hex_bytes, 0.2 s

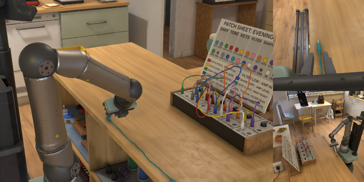R -92 630 1272, -33 71 63, 89 1 45, 21. Base. Camera 677, 0 39 92, 100 0 0

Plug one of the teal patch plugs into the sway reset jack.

8408069088297FE7DCCFF800800800
